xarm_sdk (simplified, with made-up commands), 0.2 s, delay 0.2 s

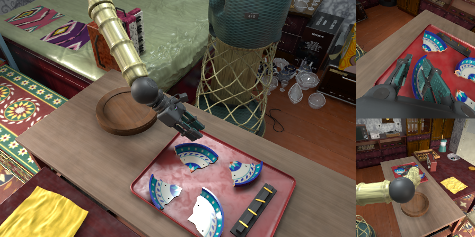R 778 -164 104, 4 75 -66, 100 -9 -4, 28. Camera 1400 -120 829, -67 -12 -73, -18 98 1
arm.set_servo_cartesian([777.9, -164.1, 104.0, -176.7, -48.8, 82.4])
arm.set_gripper_position(210)

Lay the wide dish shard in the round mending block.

arm.set_servo_cartesian([782.7, -144.9, 63.9, -177.8, -49.5, 83.3])
